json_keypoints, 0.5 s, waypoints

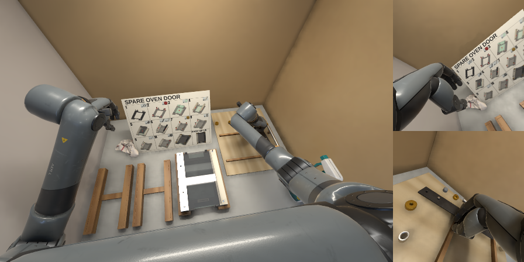R 577 -413 11, 0 -1 -100, 4 -100 1, 5, tips 17 36 124, 24 58 124, 6 58 124, -13 40 67. L 499 241 294, 0 0 -100, -100 1 0, 35, tips 17 -21 123, 26 -72 125, 6 -73 125, -13 -40 66. Base. Camera 121 -10 720, 57 -8 -82, -14 -99 0
{"right": {"points": [576.6, -412.7, 131.5, 576.5, -400.8, 11.4, 577.5, -425.8, 11.6], "thumb": [17.0, 36.3, 123.5], "index": [24.5, 57.8, 124.4], "middle": [5.6, 57.8, 124.4], "ring": [-13.1, 40.1, 66.9]}, "left": {"points": [498.6, 241.3, 414.2, 471.5, 241.5, 294.1, 526.3, 241.2, 294.3], "thumb": [16.7, -21.1, 123.3], "index": [25.8, -72.2, 124.8], "middle": [5.6, -72.7, 124.5], "ring": [-13.1, -40.1, 66.3]}, "base": [0.0, 0.0, 0.000]}

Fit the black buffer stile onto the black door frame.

{"right": {"points": [578.2, -417.6, 158.9, 577.9, -405.6, 38.9, 577.0, -430.5, 39.0], "thumb": [17.1, 36.1, 123.6], "index": [24.2, 57.8, 124.4], "middle": [5.6, 57.4, 124.8], "ring": [-13.2, 40.1, 67.0]}, "left": {"points": [498.5, 241.4, 414.1, 471.4, 241.6, 294.0, 526.2, 241.3, 294.2], "thumb": [16.6, -21.2, 123.3], "index": [25.9, -73.1, 124.2], "middle": [5.6, -73.2, 124.3], "ring": [-13.2, -40.0, 66.3]}}
